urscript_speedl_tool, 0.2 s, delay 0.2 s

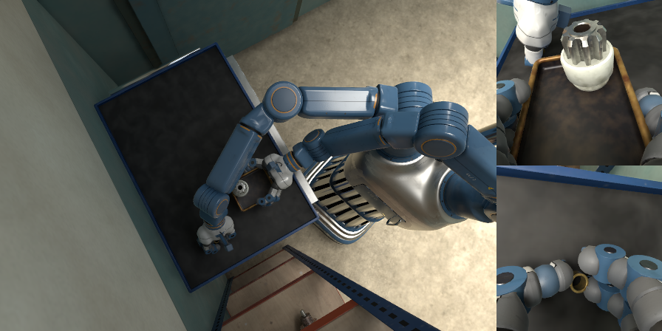R -88 1068 -63, 1 85 -53, -88 -25 -41, 6, tips 0 -16 108, 15 9 109, -15 15 110. L 30 1018 108, -79 40 -46, -45 13 88, 87, tips 0 56 116, 15 -50 117, -14 -58 117. Camera 1087, 1 99 16, 100 -1 0

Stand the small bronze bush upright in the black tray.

speedl(in_tool([0.031, 0.018, -0.059, 0.00, 0.00, 0.00]), a=5) # right
rq_move(250) # right
set_thumb([0.000, 0.000, 0.000]) # right
set_index([0.000, 0.005, 0.000]) # right
set_middle([0.000, 0.000, 0.000]) # right
speedl(in_tool([0.000, 0.000, 0.000, 0.00, 0.00, 0.00]), a=5) # left
rq_move(97) # left
set_thumb([0.000, 0.011, -0.004]) # left
set_index([0.000, -0.009, -0.001]) # left
set_middle([0.000, -0.005, 0.000]) # left
